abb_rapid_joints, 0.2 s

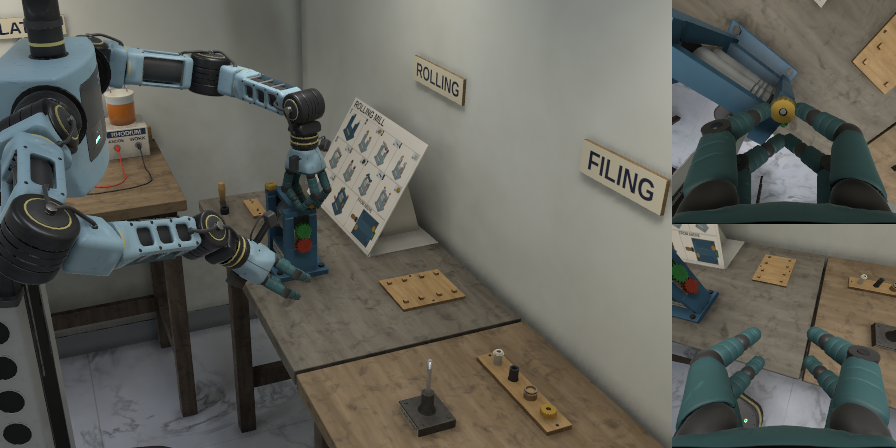R joints 24 82 -56 130 28 -28 135, 462 -218 977, 66 38 -64, 50 -87 0, 47, tips 19 -31 131, 19 32 131, -19 31 131, -19 -31 131. L joints 76 26 -84 81 -102 88 15, 523 95 984, 0 0 -100, 76 -65 0, 20, tips 20 17 130, 19 -19 131, -19 -4 127, -19 6 127. Torso joints 789. Base. Camera 386 -1447 1681, 12 89 -44, 99 -13 0
T_ROB_R: MoveAbsJ [24.4,81.9,-56.4,130.4,27.5,-27.7,135.2], vmax, fine, tool0;
T_ROB_R: g_MoveTo 46.9;
T_ROB_R: Set_thumb [18.6,-31.4,130.8];
T_ROB_R: Set_index [18.6,31.7,130.8];
T_ROB_R: Set_middle [-18.6,30.6,131.1];
T_ROB_R: Set_ring [-18.6,-30.8,130.9];
T_ROB_L: MoveAbsJ [76.3,25.7,-83.5,81.5,-102.5,88.5,14.8], vmax, fine, tool0;
T_ROB_L: g_MoveTo 20.3;
T_ROB_L: Set_thumb [19.5,17.2,130.2];
T_ROB_L: Set_index [18.6,-19.3,130.6];
T_ROB_L: Set_middle [-18.6,-4.2,126.5];
T_ROB_L: Set_ring [-18.6,5.6,126.9];
Set_torso [789.4];
Set_base [0.0,0.0,0.0];

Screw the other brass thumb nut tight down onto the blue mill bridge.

T_ROB_R: MoveAbsJ [24.3,82.0,-56.4,130.5,27.3,-27.7,135.4], vmax, fine, tool0;
T_ROB_R: g_MoveTo 46.8;
T_ROB_R: Set_thumb [18.7,-31.9,130.8];
T_ROB_R: Set_middle [-18.6,30.9,131.1];
T_ROB_R: Set_ring [-18.6,-31.0,130.9];
T_ROB_L: MoveAbsJ [76.4,26.3,-83.8,82.5,-102.2,88.5,9.7], vmax, fine, tool0;
T_ROB_L: g_MoveTo 5.3;
T_ROB_L: Set_thumb [18.8,-8.1,117.1];
T_ROB_L: Set_index [18.6,17.5,108.8];
T_ROB_L: Set_middle [-18.6,19.4,109.6];
T_ROB_L: Set_ring [-18.6,-18.2,110.7];
Set_base [-0.1,0.0,0.0];
